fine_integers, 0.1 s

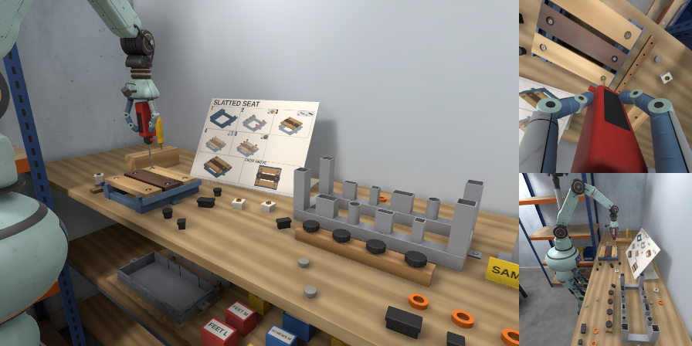R 448 186 192, -2 2 -100, 3 100 1, 42, tips 0 -27 145, 25 15 146, -26 16 146. Base. Camera -114 -726 354, 74 60 -30, 62 -78 -2
44789,18647,19156,-411,-31256,-236,4220,0,-2714,14517,2544,1546,14570,-2586,1598,14554,0,0,0

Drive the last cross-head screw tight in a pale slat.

44745,18553,18956,-413,-31249,-194,2768,0,-328,13343,-856,-154,12570,814,-202,12554,0,-16,0
